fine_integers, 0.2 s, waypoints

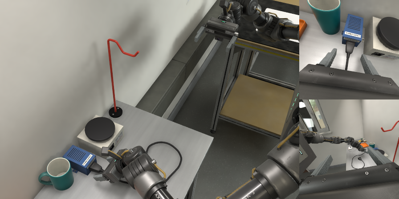R 454 -93 1205, 2 100 -7, 100 -2 2, 110. L 648 381 894, 70 0 -71, 0 -100 0, 75. Camera 208 878 1894, 32 -63 -71, -89 -46 0
45394,-9340,120491,-12683,-12623,-12036,11000,64791,38088,89372,29025,21,11972,7459

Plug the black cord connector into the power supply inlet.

45342,-9321,120495,-12692,-12625,-12043,11000,62274,38186,92560,29185,32,11553,7457
